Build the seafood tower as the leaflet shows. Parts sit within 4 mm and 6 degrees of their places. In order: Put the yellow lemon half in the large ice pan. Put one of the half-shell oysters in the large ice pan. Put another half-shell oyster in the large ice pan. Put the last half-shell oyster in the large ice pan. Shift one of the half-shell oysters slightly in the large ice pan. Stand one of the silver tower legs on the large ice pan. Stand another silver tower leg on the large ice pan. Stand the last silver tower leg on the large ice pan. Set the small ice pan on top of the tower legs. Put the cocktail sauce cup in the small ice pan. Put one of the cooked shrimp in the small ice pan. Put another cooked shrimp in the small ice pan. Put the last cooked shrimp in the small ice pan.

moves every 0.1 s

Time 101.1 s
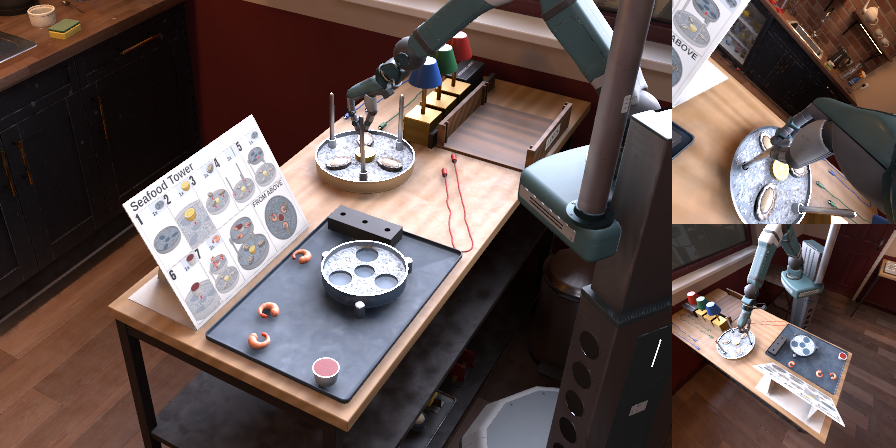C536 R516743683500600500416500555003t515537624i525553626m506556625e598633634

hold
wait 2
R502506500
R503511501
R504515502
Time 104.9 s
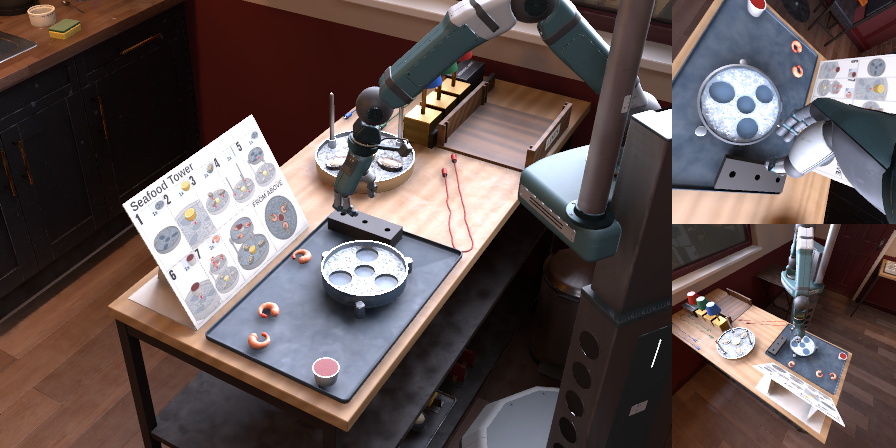C536 R513750606526588539427545448039t515520625i524574625m506574625e588634605

R499528436504470491500
R499529437504471491500
R499529437504471491500
R499528439503472491500
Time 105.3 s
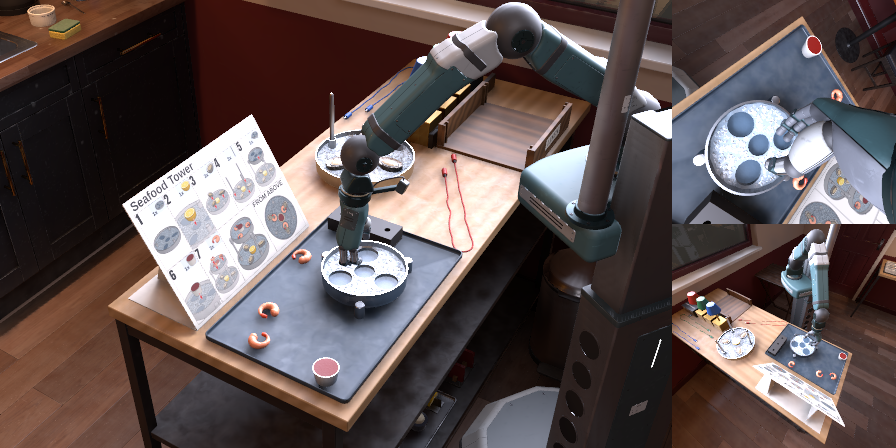C536 R511762581518583553461556427039t515520625i524574625m506574625e578645591

R500524446503475492500
R500520455502479494500
R500514469501485496500
R500508480501490498500
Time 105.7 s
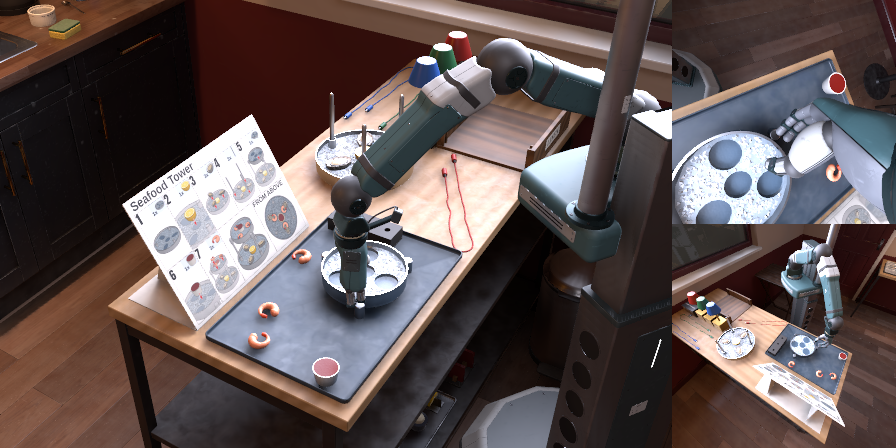C536 R510769565510580559487560421039t515520625i524574625m506574625e574656580

R500503491
R500501498500499500500
hold
R500500501
hold
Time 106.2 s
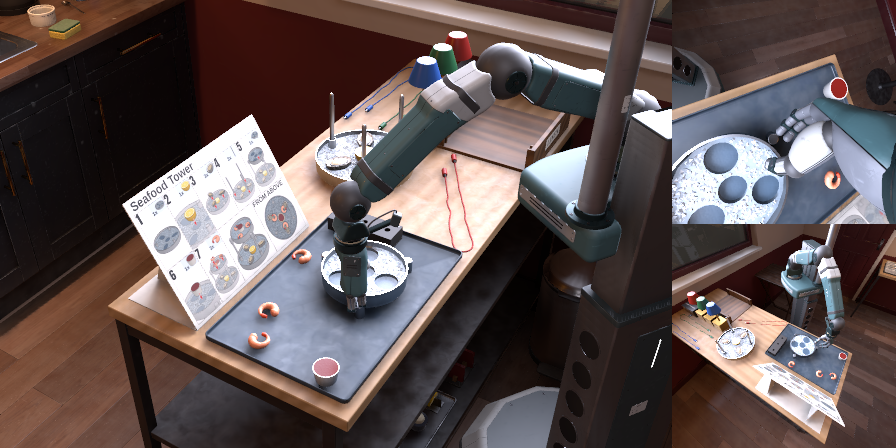C536 R510770563508580560489560421039t515520625i524574625m506574625e573658578

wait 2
R500505500
R500512500
R501521500
R501525500
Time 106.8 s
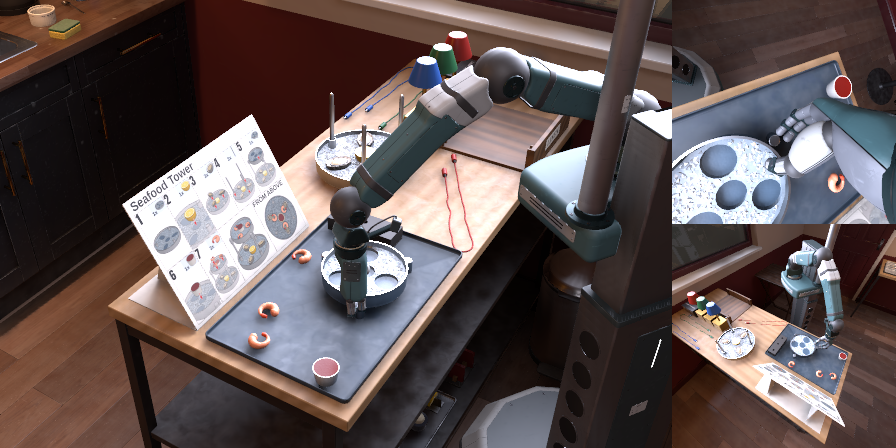C536 R510774563509580560489560421039t515520625i524574625m506574625e572661578

R501523499
R500516499
R500508500
hold
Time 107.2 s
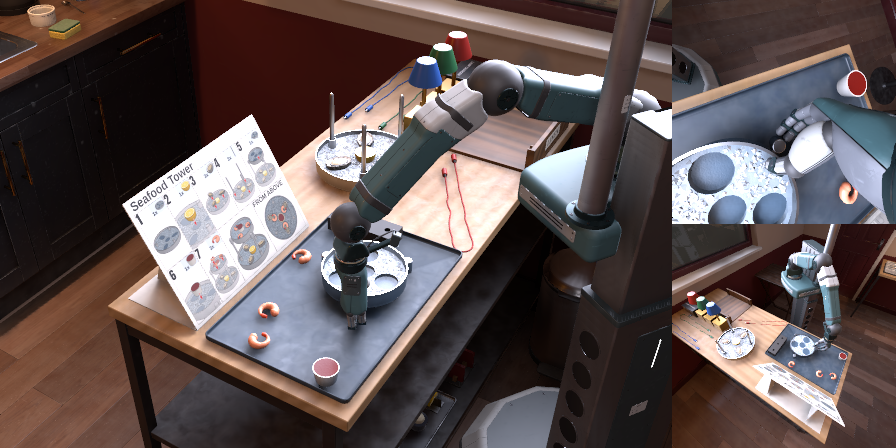C536 R510781563509580560489560421039t515520625i524574625m506574625e570666577

hold
R500500500t500507500i500495500m500495500
hold
Ri500495500m500495500
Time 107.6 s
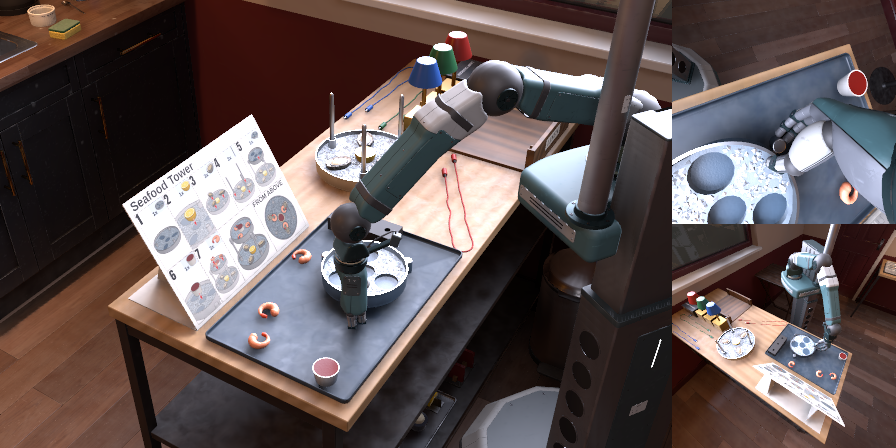C536 R510781563508580560489560421032t515523625i524570625m506571626e570666577

Rt500501499i500495500m500501500
Rt500506499i500498500m500497499
Rt501516496i499495499m500493498
Rt502524493i498491497m500489496
Rt501519495i499493498m500491497
hold
Rt501519495i499493498m499490497
hold
Ri499492498
Rt502522494i499491498m500488496
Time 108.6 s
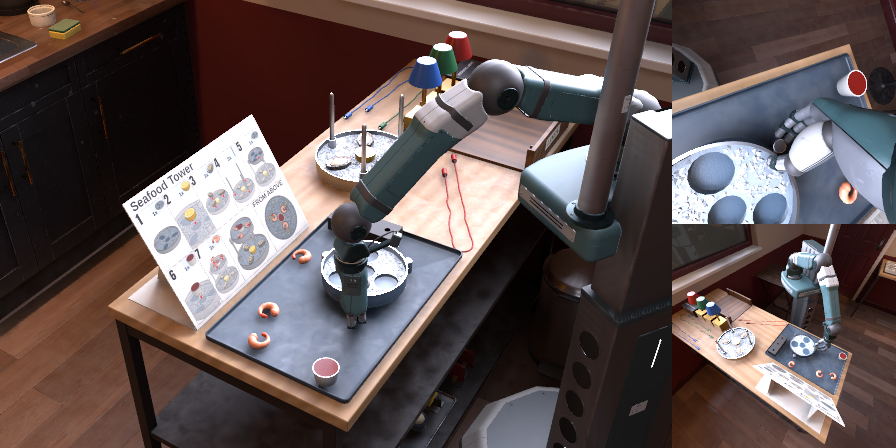C536 R510781563508580559488560421029t515525624i524568625m506571625e570665577

Rt503525492i498490497m500487495
R500498500
R501496500
R501492500
R500487500
R500486500
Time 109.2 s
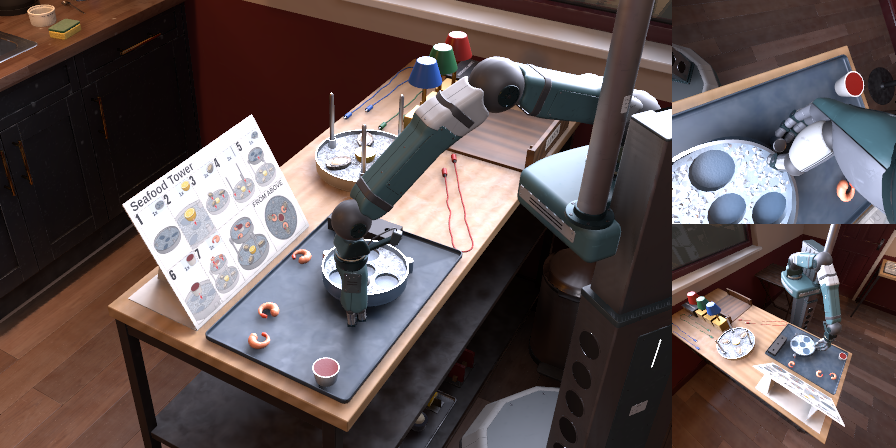C536 R510779563508580559488560421029t516527624i524569625m506572625e571664577

R500487499501500499500
R501491499t501523493i499488497m500485495
R501495499502500499500
R501497500
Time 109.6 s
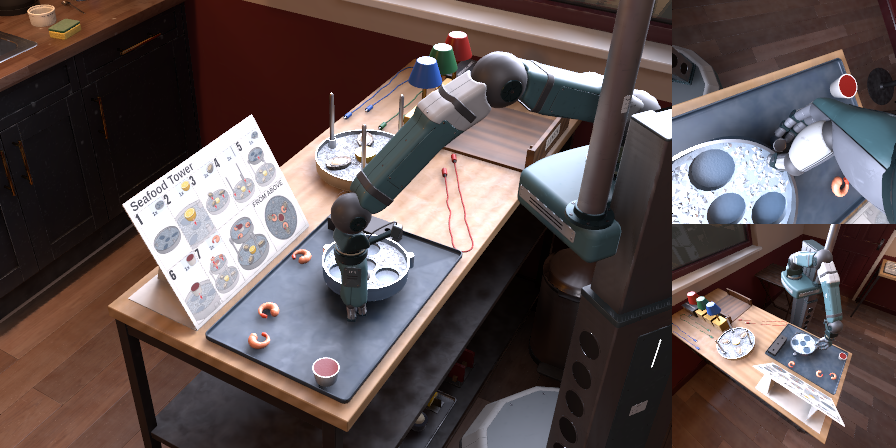C536 R510776563508580560489560421029t516527624i524569625m506572625e572662578

hold
hold
hold
hold
hold
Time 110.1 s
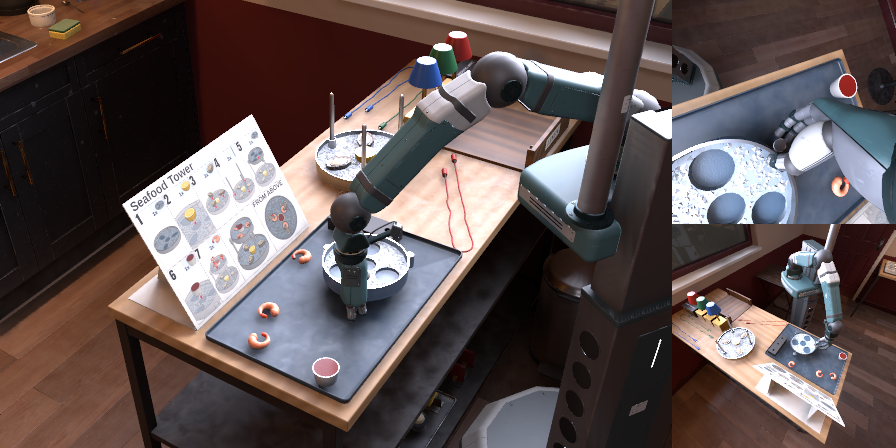C536 R510776563508580560489560421029t516527624i525569625m506573625e571662578

hold
hold
R501495500
R501492501
R502485506502499499500
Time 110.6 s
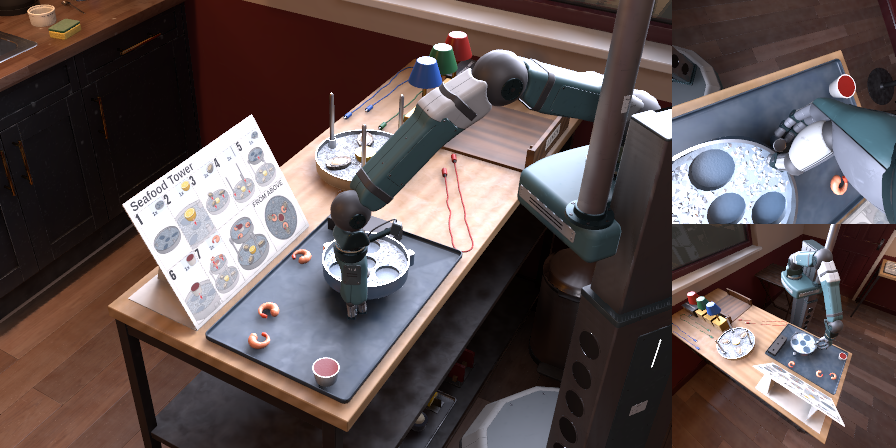C536 R510774564508580560489560421029t516527624i525569625m506573625e572661578

R502479511502498499500
R502472519502497500500
R502468526502497500500
R502464534502497499500t500522493
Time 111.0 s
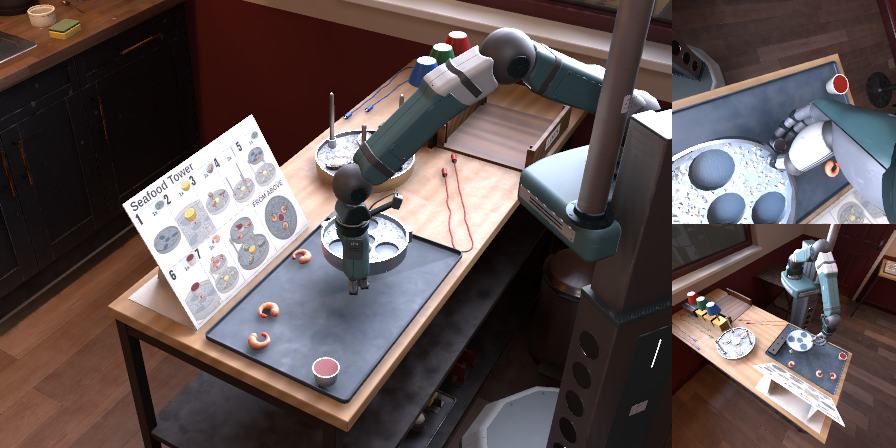C536 R511763572506580560492560421029t516527624i525569625m506573625e575653582

R502462541502497499500
R502463546
R503465548502498500500
R503468549
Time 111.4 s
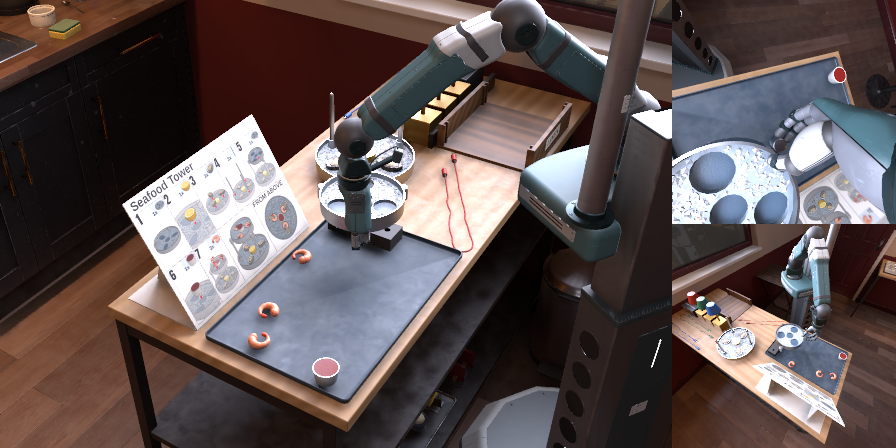C536 R512749591504580560495560420029t515527624i525569625m506573625e580642592

R503471551
R503473552502500499500
R502475553
R502477554
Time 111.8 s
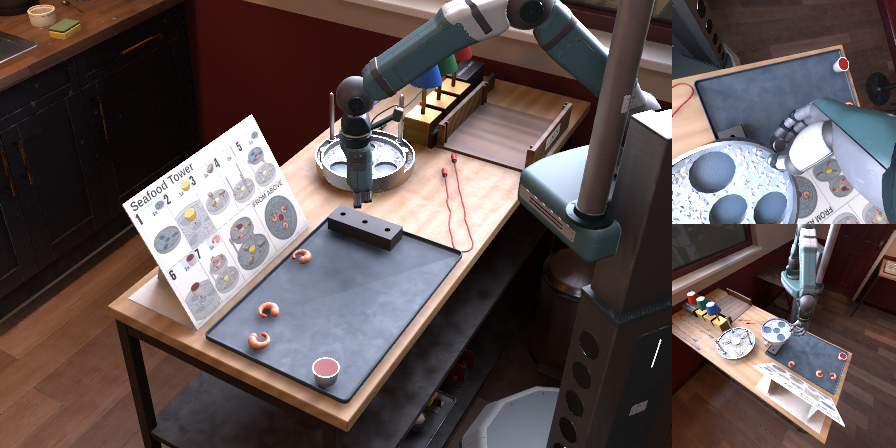C536 R513739613504580560495560420029t515527624i525569625m506573625e585636602

R502479554
R502480554
R502482555
R502484556502501500500
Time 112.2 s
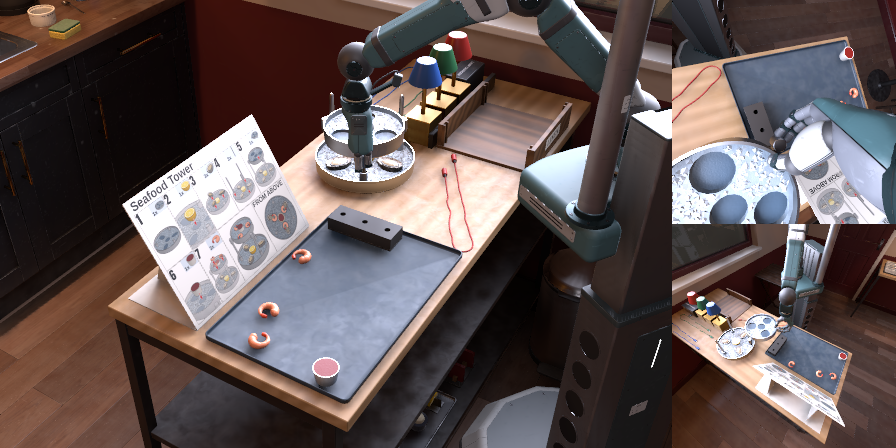C536 R515732636504580560495560420029t515527624i525569625m506573625e588634612

R502486557
R502488557
R503490557
R502493556
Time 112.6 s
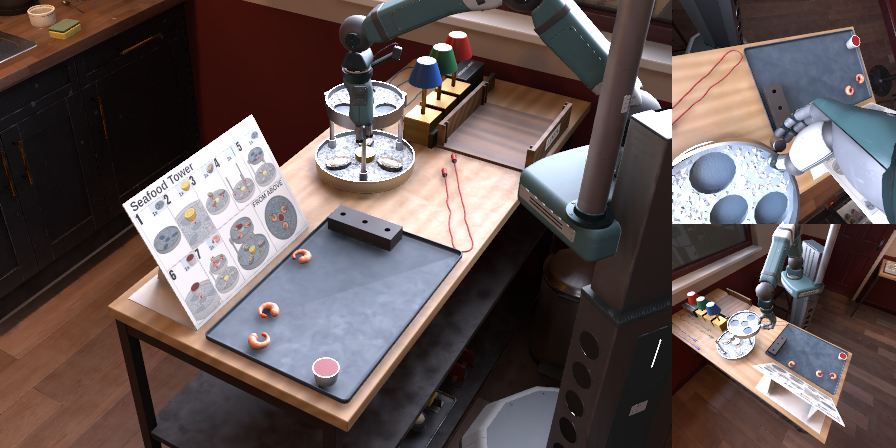C536 R516728660505580560495560420029t515527624i525569625m506573625e589635622

R502495555
R502498549
R502500541502499500500
R501502530
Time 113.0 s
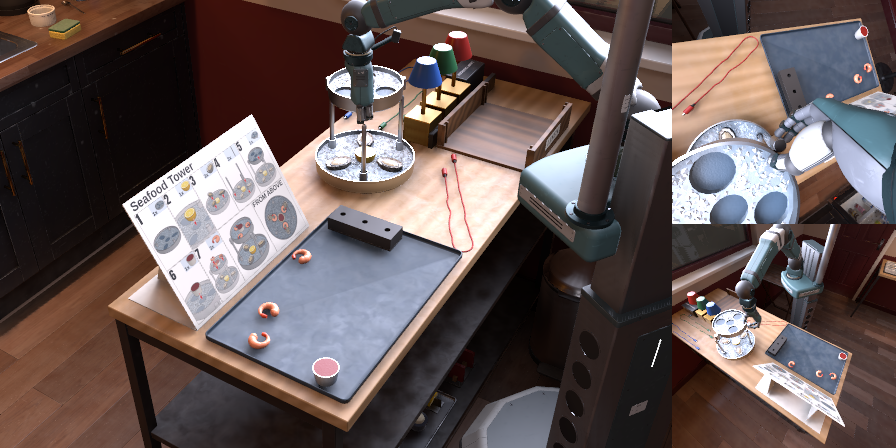C536 R517728679505580560496560420029t515527624i525569625m506573625e588640632

R501505521
R500506511
R500506504t503522493i497488497m500484494
R500503500
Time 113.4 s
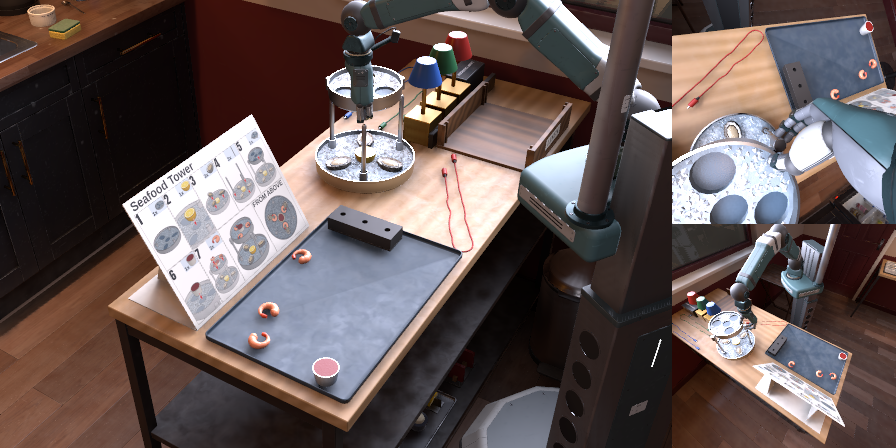C536 R517731684505580560496560420029t515527624i524569625m506573625e587644635

hold
hold
hold
hold
hold
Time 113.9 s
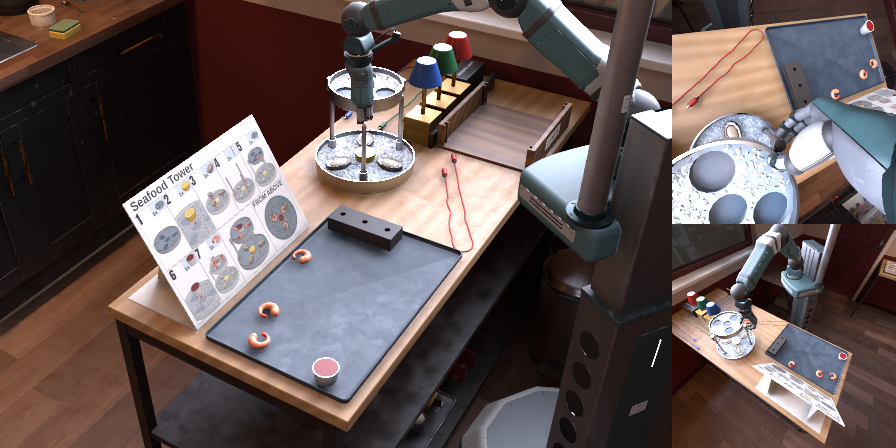C536 R517732684504580560496560420029t515527624i524569625m506572625e587644635

hold
R500500499502501500500
R500503499502502500500
R499507499
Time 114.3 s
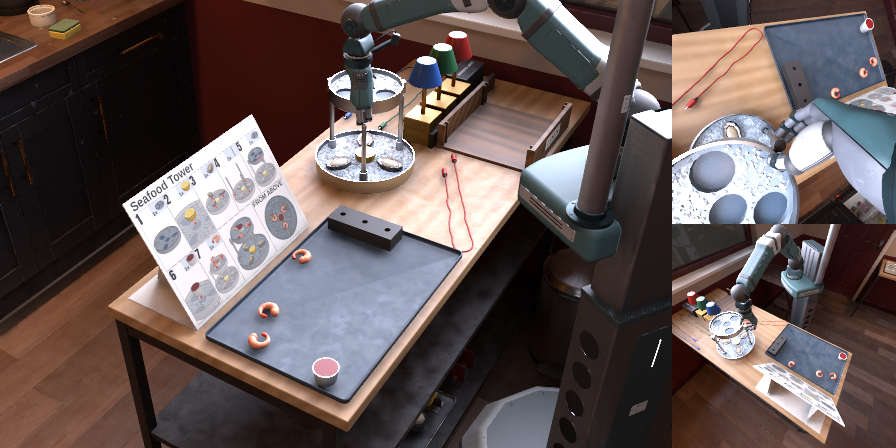C536 R517733684505580560494560420029t516527624i524569625m506572625e586644635

R500509499502501500500
R500510499
R501508499
R501505499
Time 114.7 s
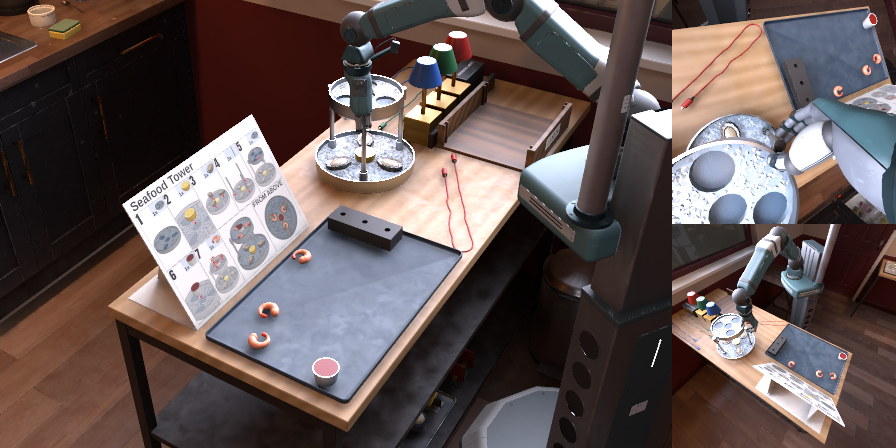C536 R517737683506580560494560420029t516527624i524569625m506572625e585646636

hold
R500499500
hold
hold
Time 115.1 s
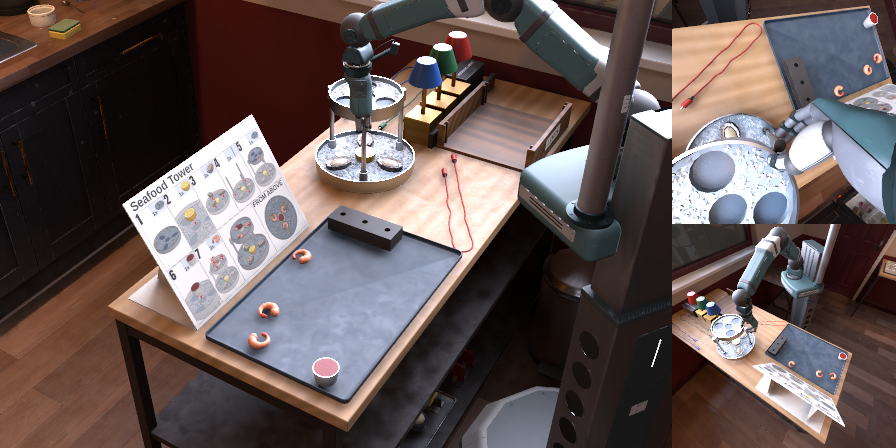C536 R517738684506580560494560420029t516527624i524569625m506572625e585646636

hold
Rt501522493
R501500499
R501503499
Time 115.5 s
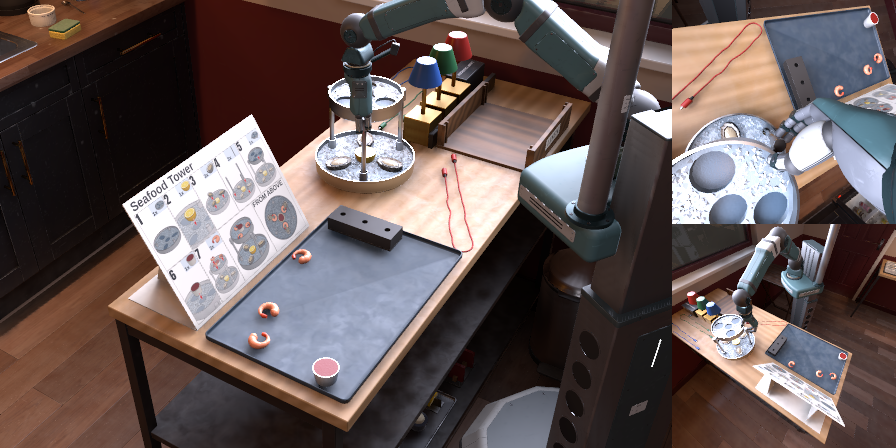C536 R517739683506580560494560420029t515527624i524569625m506572625e585646636

R500506499
R500507499
R500507500500500500500t500511497i499494498m500492497
Rt500501500i500499500m500499500
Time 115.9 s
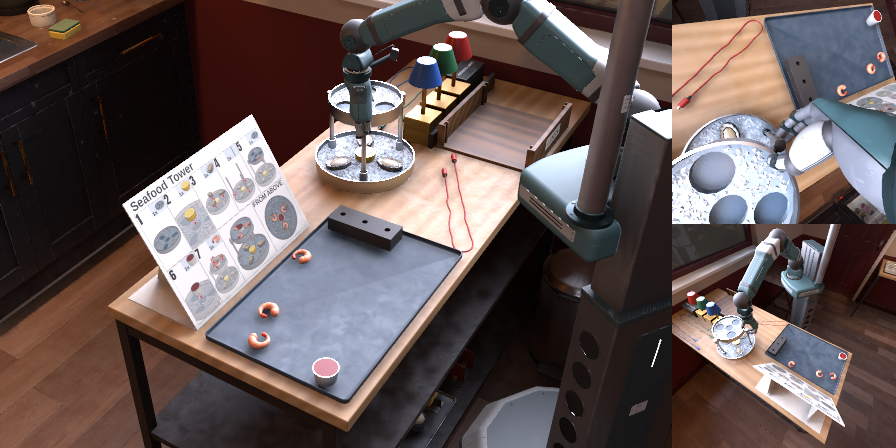C536 R517742684506580559494560420029t515526624i524568625m506572625e584648636

Rt500498500i500503500m500503500
Rt500496500i500505500m500505500
Rt500496500i500505500m500506500
Rm500502500
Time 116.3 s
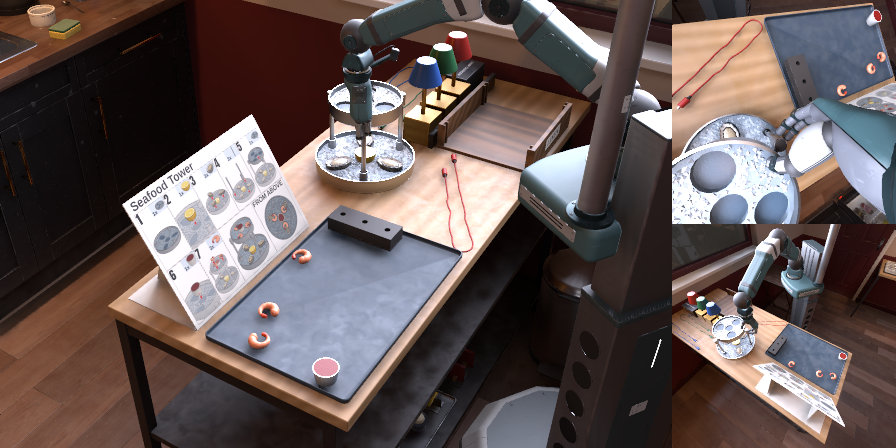C536 R517742683506580560494560420038t515522625i524574625m506577625e584648636

Rt500496500i500501500m500498500
hold
hold
Rm501500500
Ri500501500
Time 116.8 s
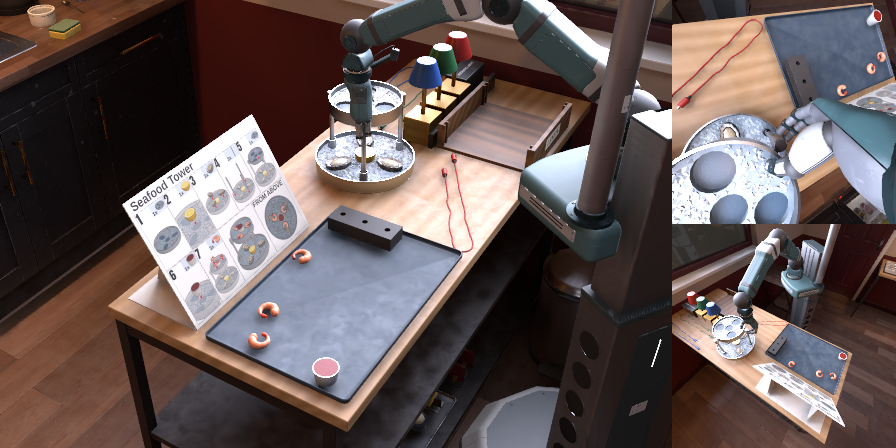C536 R517742683506580560494560420041t515519624i524574625m506575625e584648636

hold
hold
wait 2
R500494500
R500487500
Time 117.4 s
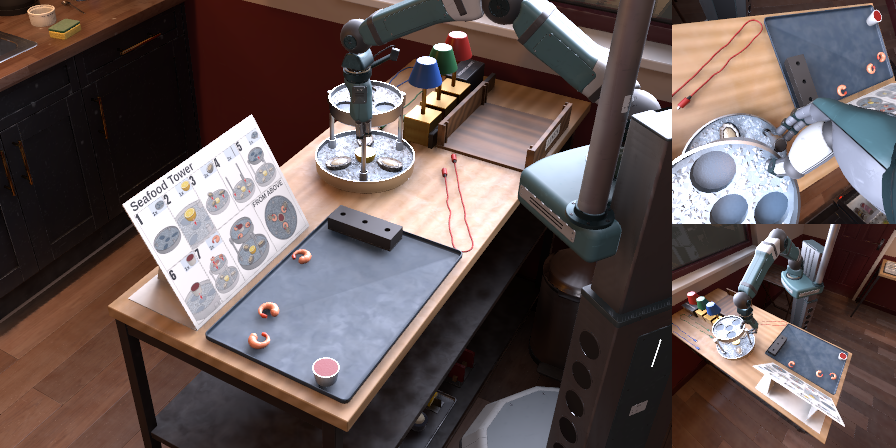C536 R517741683506580560494560420041t515519624i524575625m507575625e584647636

R500480499
R500477496t500494500i500506500m500506500
R499482485501502501500t500490500i500509500m500509500
R496489471502505503500
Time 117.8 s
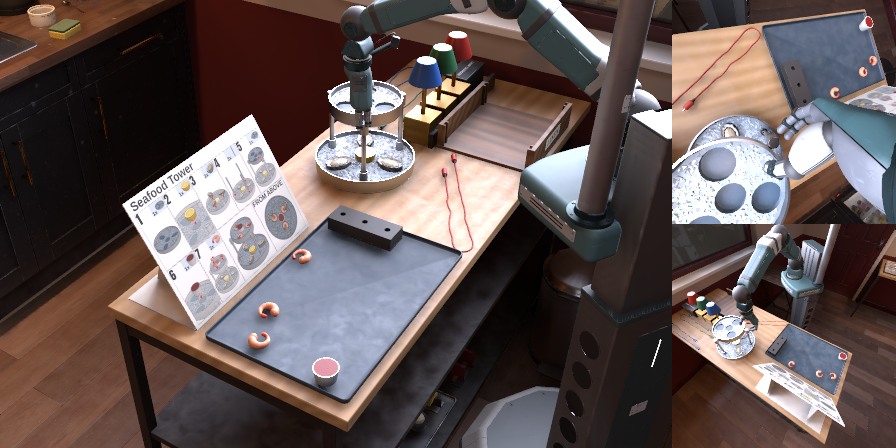C536 R517733681506580560493560420051t515514625i524580625m507580625e586643634

R494496454502507505500
R492499442502509506500
R492503437501509507500
R492506435500510507500
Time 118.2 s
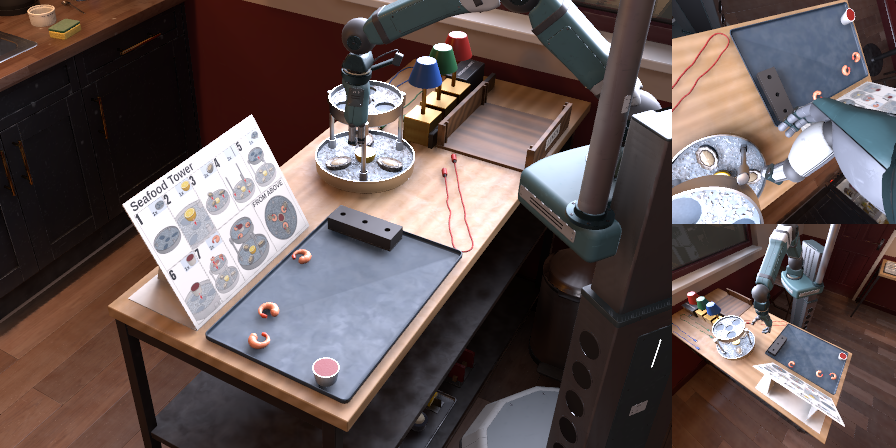C536 R514732660506579561479561424060t515509624i524584625m507584625e589636623

R492509435499510508500
R492511436499509508500
R492514436498509508500
R491515436497509507500
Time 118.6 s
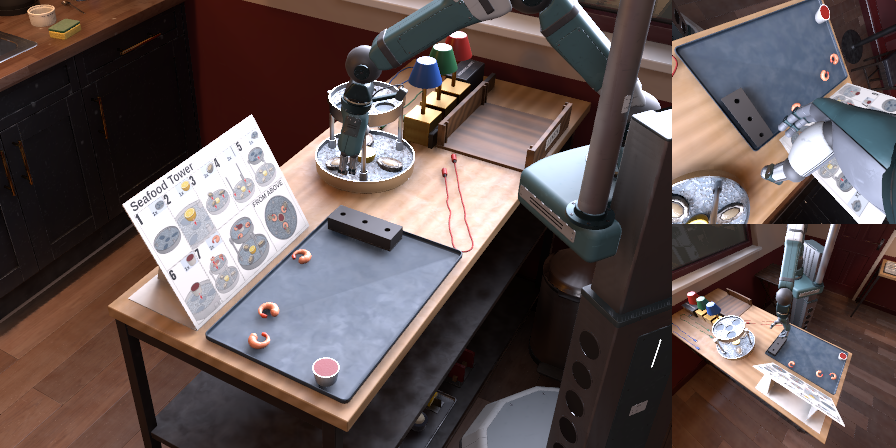C536 R510737634506580559462556427060t515509624i524584625m507584625e590633612

R491517435496509507500
R492518435495509508500
R493518436494510508500
R492519437493510507500
